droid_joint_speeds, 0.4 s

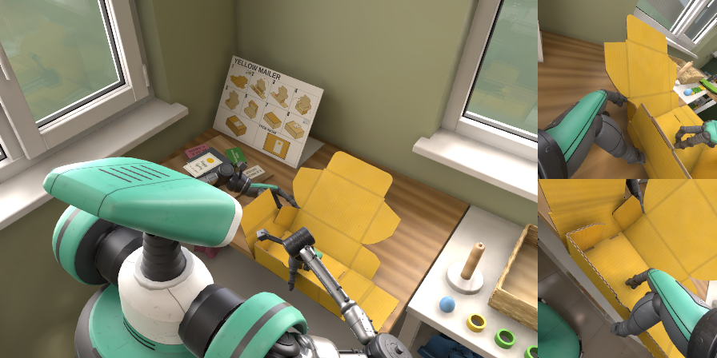R joints 54 32 -70 112 37 -84 54, 419 -22 828, -23 -7 -97, 93 27 -24, 80, tips 16 0 125, 22 96 127, 6 95 124, -10 41 60, -22 40 55. L joints 39 38 -36 69 110 -56 -1, 560 143 853, -28 -83 -48, -96 26 11, 96, tips 14 11 123, 23 -107 124, 6 -106 126, -10 -40 66, -21 -39 60. Torso joints 266. Base. Camera -213 -441 1886, 57 47 -67, 63 -78 -1

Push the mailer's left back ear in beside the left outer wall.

[0.00, 0.00, 0.01, -0.02, 0.01, 0.01, -0.01, 0.13, 0.000, 0.000, 0.000, -0.001, 0.003, 0.000, 0.002, 0.004, 0.002, 0.000, -0.001, 0.005, 0.002, 0.000, 0.005, -0.60, 0.47, 0.08, 0.96, -0.06, 0.73, 0.35, 0.00, 0.002, 0.002, 0.002, 0.001, 0.006, 0.002, 0.000, 0.000, 0.000, 0.000, 0.000, 0.000, 0.000, 0.000, 0.000, -0.001, 0.000, 0.001, 0.000]
